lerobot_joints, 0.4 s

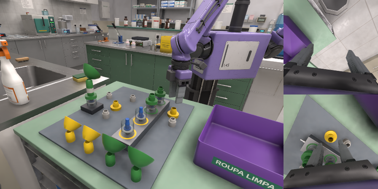R joints 163 -15 -42 136 47 -53 34, 306 -413 97, 0 0 -100, 99 11 0, 43. L joints 152 13 56 91 1 -100 86, 424 17 282, 0 0 -100, 0 100 0, 94. Torso joints 732. Base. Camera 810 -666 371, -88 19 -44, 20 98 4
{"right_j1.pos": 162.5, "right_j2.pos": -15.1, "right_j3.pos": -42.3, "right_j4.pos": 135.9, "right_j5.pos": 46.7, "right_j6.pos": -53.2, "right_j7.pos": 34.1, "right_grip.pos": 46, "left_j1.pos": 151.9, "left_j2.pos": 12.6, "left_j3.pos": 56.5, "left_j4.pos": 91.0, "left_j5.pos": 0.7, "left_j6.pos": -100.3, "left_j7.pos": 86.3, "left_grip.pos": 100, "t1.pos": 732.1, "forward.pos": 0.0, "left.pos": 0.0, "turn_left.pos": 0.0}

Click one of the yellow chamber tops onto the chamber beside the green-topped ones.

{"right_j1.pos": 160.1, "right_j2.pos": -12.3, "right_j3.pos": -41.0, "right_j4.pos": 136.7, "right_j5.pos": 47.2, "right_j6.pos": -47.7, "right_j7.pos": 30.9, "right_grip.pos": 46, "left_j1.pos": 151.9, "left_j2.pos": 12.7, "left_j3.pos": 56.5, "left_j4.pos": 91.0, "left_j5.pos": 0.7, "left_j6.pos": -100.3, "left_j7.pos": 86.3, "left_grip.pos": 100, "t1.pos": 732.1, "forward.pos": 0.1, "left.pos": 0.0, "turn_left.pos": 0.0}
